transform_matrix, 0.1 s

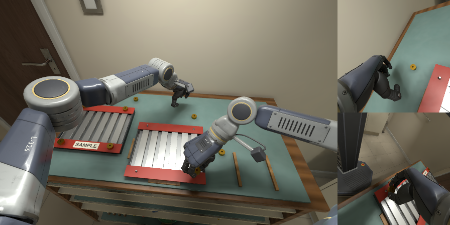R 334 -114 954, 0 0 -100, -34 94 0, 16, tips 15 29 124, 24 60 125, 7 61 126, -10 43 56, -22 42 51. L 647 -107 959, -1 0 -100, -71 70 1, 33, tips 16 -13 109, 15 -80 110, 6 -44 74, -10 -40 66, -21 -39 60. Base. Camera 115 -8 1455, 69 -5 -72, -8 -100 0
right matrix: -0.939 -0.345 -0.004 0.334 -0.345 0.939 -0.002 -0.114 0.004 0.000 -1.000 0.954; gripper: 0.016; thumb: 0.015 0.029 0.124; index: 0.024 0.060 0.125; middle: 0.007 0.061 0.126; ring: -0.010 0.043 0.056; little: -0.022 0.042 0.051
left matrix: -0.704 -0.710 -0.006 0.647 -0.710 0.704 0.003 -0.107 0.002 0.006 -1.000 0.959; gripper: 0.033; thumb: 0.016 -0.013 0.109; index: 0.015 -0.080 0.110; middle: 0.006 -0.044 0.074; ring: -0.010 -0.040 0.066; little: -0.021 -0.039 0.060
base: 0.000 0.000 0.000

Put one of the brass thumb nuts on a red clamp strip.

right matrix: -0.938 -0.346 -0.003 0.334 -0.346 0.938 -0.001 -0.113 0.004 0.000 -1.000 0.948; gripper: 0.001; thumb: 0.016 0.045 0.119; index: 0.022 0.053 0.123; middle: 0.006 0.052 0.122; little: -0.021 0.042 0.050
left matrix: -0.704 -0.710 -0.006 0.647 -0.710 0.704 0.003 -0.107 0.002 0.007 -1.000 0.958; gripper: 0.034; index: 0.016 -0.080 0.110; little: -0.022 -0.039 0.060
